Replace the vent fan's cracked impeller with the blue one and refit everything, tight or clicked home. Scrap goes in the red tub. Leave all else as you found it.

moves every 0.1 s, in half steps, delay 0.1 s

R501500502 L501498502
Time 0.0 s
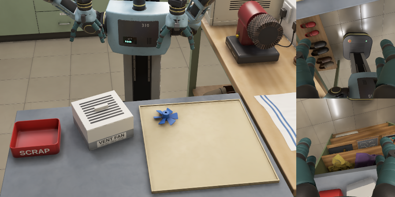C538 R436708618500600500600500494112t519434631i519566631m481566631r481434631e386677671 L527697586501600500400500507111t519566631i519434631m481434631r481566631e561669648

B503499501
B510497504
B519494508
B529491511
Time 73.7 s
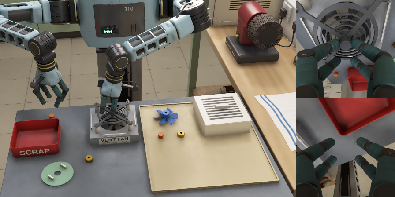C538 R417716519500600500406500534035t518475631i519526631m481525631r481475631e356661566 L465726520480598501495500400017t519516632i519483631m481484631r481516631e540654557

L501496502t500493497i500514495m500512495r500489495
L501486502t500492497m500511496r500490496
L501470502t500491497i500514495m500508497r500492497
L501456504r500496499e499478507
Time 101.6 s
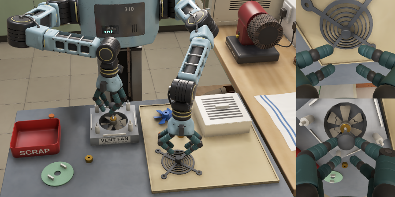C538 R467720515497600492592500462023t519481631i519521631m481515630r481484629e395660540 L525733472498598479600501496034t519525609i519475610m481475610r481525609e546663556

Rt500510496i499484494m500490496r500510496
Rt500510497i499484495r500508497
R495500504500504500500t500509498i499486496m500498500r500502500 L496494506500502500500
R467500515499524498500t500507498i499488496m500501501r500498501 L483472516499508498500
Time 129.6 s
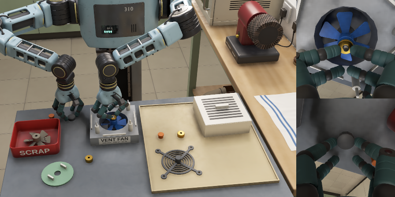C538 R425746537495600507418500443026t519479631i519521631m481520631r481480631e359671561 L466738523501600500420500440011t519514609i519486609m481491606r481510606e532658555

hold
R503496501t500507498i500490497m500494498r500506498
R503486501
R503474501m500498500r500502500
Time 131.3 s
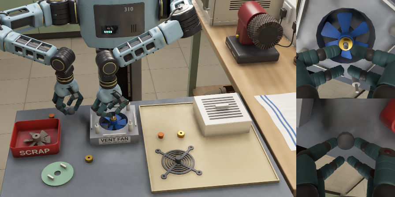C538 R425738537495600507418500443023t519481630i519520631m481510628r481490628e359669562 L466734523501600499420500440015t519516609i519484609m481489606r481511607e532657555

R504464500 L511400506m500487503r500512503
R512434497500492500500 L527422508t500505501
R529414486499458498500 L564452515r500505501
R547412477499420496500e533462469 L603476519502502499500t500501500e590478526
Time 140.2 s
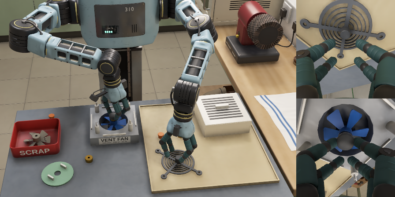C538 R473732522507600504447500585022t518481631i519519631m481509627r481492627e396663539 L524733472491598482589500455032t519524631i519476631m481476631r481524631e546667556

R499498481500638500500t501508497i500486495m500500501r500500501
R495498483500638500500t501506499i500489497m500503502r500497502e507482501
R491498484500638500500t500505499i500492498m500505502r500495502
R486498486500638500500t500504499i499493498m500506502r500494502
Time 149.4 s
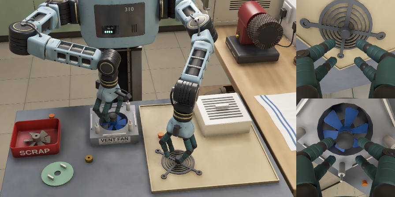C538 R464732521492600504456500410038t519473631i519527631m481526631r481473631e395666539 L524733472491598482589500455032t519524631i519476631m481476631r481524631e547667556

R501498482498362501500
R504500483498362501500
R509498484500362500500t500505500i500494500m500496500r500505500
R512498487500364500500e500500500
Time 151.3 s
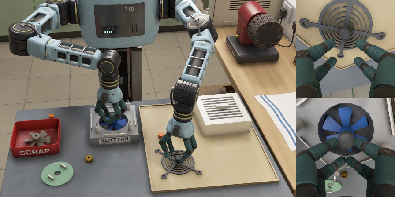C538 R467732515497600492593500464023t519481631i519520631m481509627r481493627e395666539 L524734472491598482589500455032t519524631i519476631m481476631r481524631e547666556

R496496506500524500500t500503499i500494498m500506502r500494502
R491498510500568500500t499502499m500505501r500494501
R486498514500608500500i500495498m500504501r500496501
R487498516500630500500t500503499i500492498m500501500r500499500
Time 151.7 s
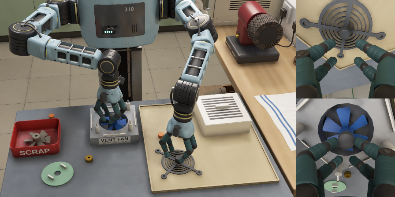C538 R466732515495600493587500450024t519481631i519521632m481515630r481486630e395666539 L524734472491598482589500455032t519524631i519476631m481476631r481524631e547666556

R489498520500636500500t500507498i500488496m500495498r500505498
R492498523500638500500t500511497i500481494m500488496r500512496e500498500
R496496523500638500500t500513495i500478491m500486494r500514494e500498500
R501496523500638500500t500511496i500480492m500492497r500509496e500498500
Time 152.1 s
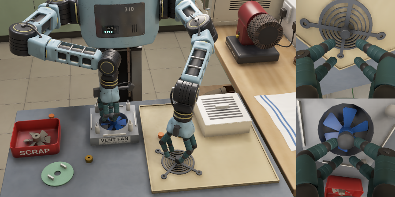C538 R464732518492600498525500403022t518481631i519520631m481512628r481489628e395666539 L524734472491598483589500455032t519524631i519476631m481476631r481524631e547666556

R505496522500638500500t501508497i500485494m500501500r500499500e500500500
R508496520500638500500t501506498i500489496m500504502r500496502e498500501
R511496517500638500500t500504499i500491497m500506503r500494503e498500501
R515496516499638498500t500503499i499493498m500507503r500493503e498498501
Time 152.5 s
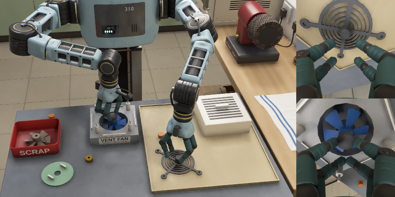C538 R465732522493600505444500417022t519481631i519519631m481508627r481493627e396666539 L524734472491598482589500455032t519524631i519476631m481476631r481524631e547666556

R517496510499638498500i499494498m500506502r500494502e498498501
R518496508500638500500t500503499i499495498m500505501r500495501e500498500
R520498503500638500500t500505499i499493498m500501500r500499500e504494500
R519498499500638500500t500508497i499489496m500495498r500505498
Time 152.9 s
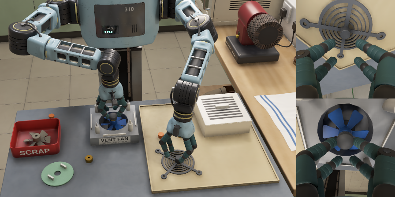C538 R468732524499600508401500486024t519479631i519519631m481515630r481486630e395666539 L524734472491598482589500455032t519524631i519476631m481476631r481524631e547667556

R517498495500638500500t500512496i499484494m500489496r500511496
R516496491500638500500t500512496i499482494m500489496r500511496
R512496487500638500500t500511497i499484494m500494498r500506498
R509496485500638500500t500508497i499487495m500501500r500499500
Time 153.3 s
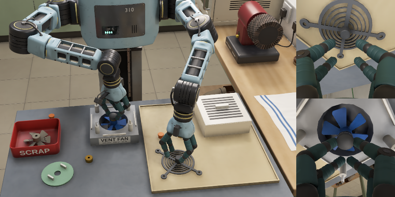C538 R472732523505600507423500564022t518481631i519519631m481508627r481493627e396664539 L524734472491598483589500455032t519524631i519476631m481476631r481524631e547667556

R506496483500638500500t500506499i499490497m500504502r500496502
R501496482498638501500t500505499i499493498m500506502r500494502
R497496482498638501500t501504499i499494498m500507502r500493502e503484501
R493496483500636500500t501503499i499495498m500506502r500494502e509478501
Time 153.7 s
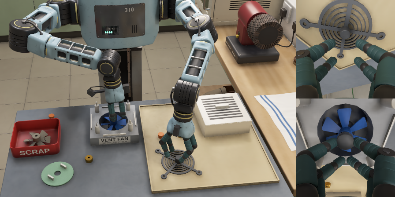C538 R473732519509600501496500600023t518480631i519519631m481510628r481491628e396663539 L524733472491598482589500455032t519524631i519476631m481476631r481524631e547667556

R490496485500636500500i499495498m500505501r500495501e507480501
R486496486500638500500i499494498m500502501r500498501
R481496490500638500500t500506498i499490497m500498499r500502499
R480496493500638500500t500509497i499486495m500493497r500507497
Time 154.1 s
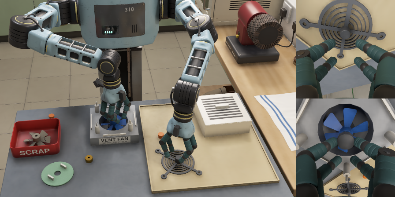C538 R472732516506600494571500570024t519480631i519520631m481516630r481485630e397660540 L524734472491598483589500455032t519524631i519476631m481476631r481524631e547667556

R487496499500588500500t500504499i499493498m500497499r500503499
R500496504500498500500t500499500i500501500m500502501r500498501
R510496509500418500500t500497500i500502500m500507502r500493502
R516498513500374500500t500495500i500504500m500508501r500492501
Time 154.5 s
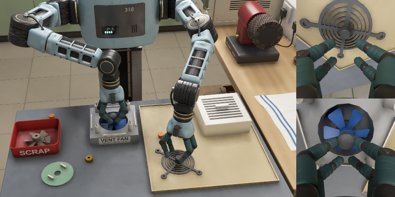C538 R470732515502600491597500524025t519480631i519521632m481513629r481488629e397658540 L524734472491598482589500455032t519524631i519476631m481476631r481524631e547667556

R515498516500362500500t500493500i500506499m500510501r500489501e501510497
R513500516500360500500m500508501r500491501
R510500520500360500500t500497500m500506501r500493501
R505500522500360500500i500501500m500504501
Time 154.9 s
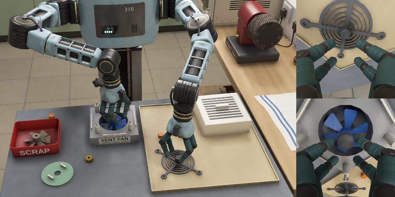C538 R472732517507600496552500586037t519473631i519526631m481523630r481477630e396660540 L524733472491598482589500455032t519524631i519476631m481476631r481524631e546667556

R501498523500362500500
R496498523498362501500
R491500521498360501500r500499500
R488500518500360500500
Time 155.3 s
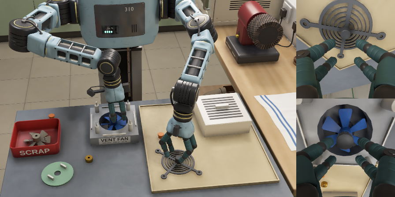C538 R473732521508600503470500596039t519472631i519528631m481526631r481474631e396663539 L524734472491598482589500455032t519524631i519476631m481476631r481524631e547667556

R484500515500360500500
R481498512500362500500e502504499
R480498510500360500500e502502499
R479498506500360500500e502502499
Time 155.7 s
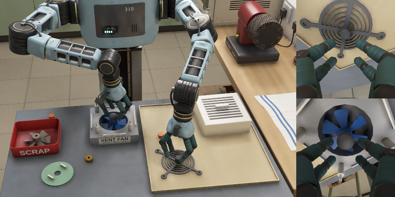C538 R470732523503600508409500541039t519472631i519528631m481527631r481473631e395665539 L524734472491598482589500455032t519524631i519476631m481476631r481524631e547667556

R478500500500360500500e502504499
R479500496500362500500
R482500492500362500500
R485498489500360500500
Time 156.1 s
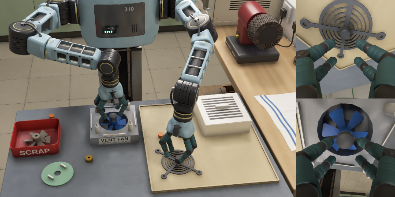C538 R466732523496600508409500458039t519472631i519528631m481527631r481473631e395665539 L524734472491598482589500455032t519524631i519476631m481476631r481524631e547667556

R488498486498360501500t500505500i500495500m500495500r500504500
R491498484498360501500
R494498485500386500500t500505500i500495500m500495500r500504500
R499500492500432500500t500505500i500495500m500495500r500504500
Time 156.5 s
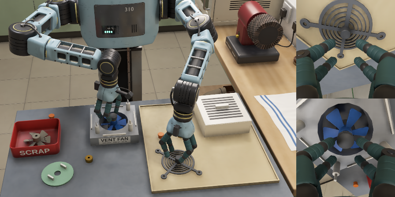C538 R464732521492600502471500404032t519476631i519524631m481524631r481476631e395666539 L524733472491598482589500455032t519524631i519476631m481476631r481524631e547667556

R499500498500472500500t500504500i500495500r500504500
Rt500502499i500497499m500497499r500502499
Rt500506498i500490497m500491497r500508498
Rt500511496i500483494m500484494r500515495
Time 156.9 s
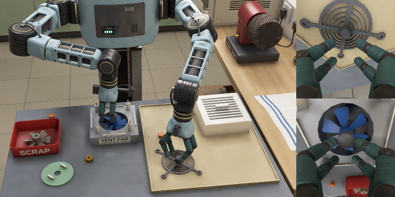C538 R464732519492600500501500400026t519480631i519521631m481519631r481480631e395666539 L524734472491598482589500455032t519524631i519476631m481476631r481524631e547667556

Rt500512495i500480492m500484493r500516494
R501498502500508500500t500513495i500479492m500488495r500513495 L500502504
R501498508500546500500t500513496m500494498r500507498e506492500 L500518504
R504496516500590500500i500480493r500505499 L500536504
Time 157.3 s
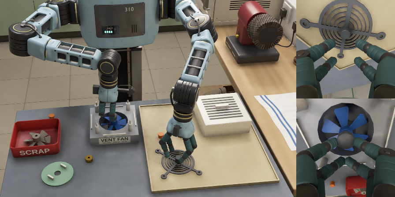C538 R464732519491600500500500400023t519481630i519520631m481505626r481493626e395667539 L524734472491598482589500455032t519524631i519476631m481476631r481524631e547667556

R506496519500622500500t500512496i500481493m500496499r500504498 L500542504
R510498520500634500500t500511497i500484495m500498500r500502500 L500536504t500495500i500505500m500505500r500494500
R513498516500638500500t500508498i500487496m500502501r500498501 L500522504t500498500i500501500m500502500r500498500
R516498513499638498500t500507498i500491497m500504501r500496501 L500510504t500495499i500508498m500508498r500492498
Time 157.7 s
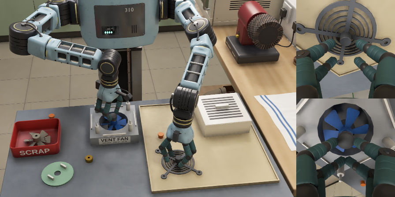C538 R465732522493600505442500419023t519481631i519520631m481506627r481493627e396666539 L524740472491598483589500455030t519523631i519477631m481477631r481523631e546670556

R517498510499638498500t500505499i500493498m500506502r500494502 Lt500496500i500504500m500504500r500495500
R517498506500636500500t500504499i500494498m500506502r500494502 Lm500504501
R520498501500636500500i500495499m500505502r500495502e500494500 Lt500497501i500502501m500503501r500497501
R518500497500638500500e500492500 L500496504t500496501i500503501m500504501r500497501
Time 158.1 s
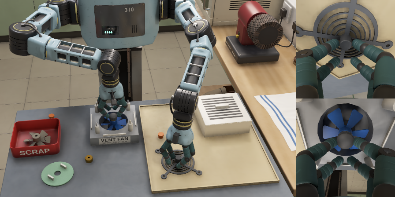C538 R468732524499600508401500489024t519480631i519520631m481511629r481487629e395666539 L524742472491598482589500455019t519518631i519482630m481482631r481517631e546671556

R517500493500638500500t500506498i500493498m500499500r500500499e504486500 L500486504t500496500i500504500
R516500491500638500500t500507498i500491497r500502499e504488500 L500474504t500497499i500504499m500504499r500496499
R512498487500636500500i500491497m500497499r500503499 L499462503t500493496i500511495m500510495r500490495
R509498485499630498500t500508498i500489497m500496499r500504499 L499456503t500489495i500517492m500515492r500484492
